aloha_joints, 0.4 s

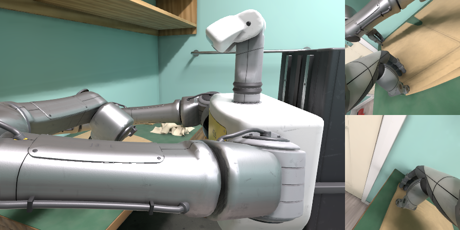R joints 82 25 -64 63 45 -84 74, 848 -87 817, 0 0 -100, 93 -36 0, 34, tips 14 25 134, 25 76 136, 6 76 135, -11 73 131. L joints 95 42 -73 124 -116 81 -95, 462 -31 817, 0 0 -100, -93 36 0, 37, tips 14 -21 134, 25 -75 135, 6 -74 135, -11 -73 131. Torso joints 487. Base. Camera 221 529 1171, 1 -97 -25, -100 -1 -1
[1.664, 0.729, -1.278, 2.164, -2.020, 1.410, -1.657, 0.36, 0.014, -0.021, 0.134, 0.025, -0.075, 0.135, 0.006, -0.074, 0.135, -0.011, -0.073, 0.131, 1.430, 0.430, -1.110, 1.098, 0.794, -1.466, 1.292, 0.33, 0.014, 0.025, 0.134, 0.025, 0.076, 0.136, 0.006, 0.076, 0.135, -0.011, 0.073, 0.131, 0.487, 0.000, 0.000, 0.000]

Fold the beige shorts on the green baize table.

[1.659, 0.726, -1.282, 2.146, -2.024, 1.401, -1.672, 0.13, 0.015, -0.028, 0.134, 0.025, -0.068, 0.135, 0.006, -0.066, 0.135, -0.011, -0.064, 0.131, 1.422, 0.434, -1.107, 1.126, 0.790, -1.482, 1.306, 0.20, 0.016, 0.032, 0.134, 0.025, 0.068, 0.136, 0.006, 0.070, 0.135, -0.011, 0.065, 0.131, 0.487, 0.000, 0.000, 0.000]
